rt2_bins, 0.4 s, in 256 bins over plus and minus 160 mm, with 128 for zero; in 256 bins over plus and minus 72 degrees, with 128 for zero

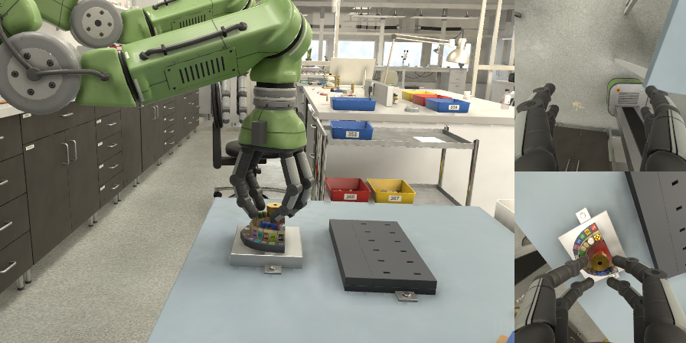R 492 -131 74, -1 1 -100, 84 -54 -1, 34, tips 18 -25 147, 18 25 146, -18 18 146, -18 -18 146. L 453 332 157, 0 0 -100, 0 -100 0, 126, tips 18 74 147, 18 -74 147, -18 -74 147, -18 74 147. Base. Camera 413 -821 298, 8 97 -24, 100 -8 2

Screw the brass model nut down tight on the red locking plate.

0 132 126 128 128 127 154 196 128 129 128 128 126 128 128 128 128 128 128 129 128 128 128 128 128 128 0 128 128 128 128 128 128 128 128 128 128 128 128 128 128 128
